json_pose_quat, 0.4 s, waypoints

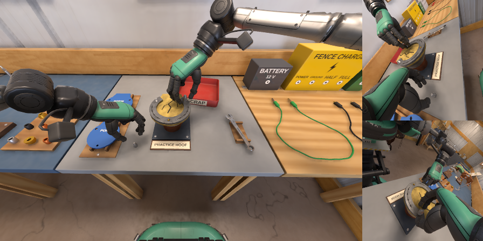R 507 -13 133, -1 1 -100, -42 91 1, 28, tips 15 25 124, 24 68 125, 6 68 125, -10 40 66, -22 39 60. L 412 157 61, 0 0 -100, -61 79 0, 34, tips 15 -22 124, 24 -71 125, 7 -71 125, -10 -40 66, -22 -39 60. Base. Head 0 34. Camera 184 0 370, 68 0 -73, 0 -100 0
{"right": {"position": [0.507, -0.013, 0.133], "rotation": [0.001, 0.215, -0.977, -0.007], "gripper": 0.028, "thumb": [0.015, 0.025, 0.124], "index": [0.024, 0.068, 0.125], "middle": [0.006, 0.068, 0.125], "ring": [-0.010, 0.040, 0.066], "little": [-0.022, 0.039, 0.060]}, "left": {"position": [0.412, 0.157, 0.061], "rotation": [0.001, 0.322, -0.947, 0.002], "gripper": 0.034, "thumb": [0.015, -0.022, 0.124], "index": [0.024, -0.071, 0.125], "middle": [0.007, -0.071, 0.125], "ring": [-0.010, -0.040, 0.066], "little": [-0.022, -0.039, 0.060]}, "base": [0.000, 0.000, 0.000], "head": [-0.001, 0.600]}

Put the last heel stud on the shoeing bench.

{"right": {"position": [0.506, -0.012, 0.135], "rotation": [0.004, -0.197, -0.980, -0.010], "little": [-0.021, 0.039, 0.060]}, "left": {"position": [0.411, 0.157, 0.061], "index": [0.024, -0.072, 0.125], "little": [-0.021, -0.039, 0.060]}}
